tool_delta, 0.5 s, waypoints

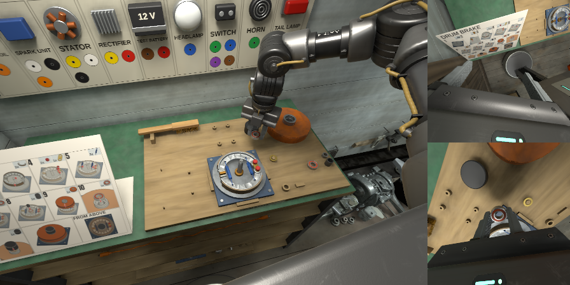R 145 529 478, 0 100 1, 89 0 -46, 33. L -426 133 123, 9 97 20, 96 -4 -26, 110. Base. Head -18 50. Camera 630, 0 77 64, 100 0 0

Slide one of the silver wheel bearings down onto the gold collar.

R353495438499499540468 L500500500
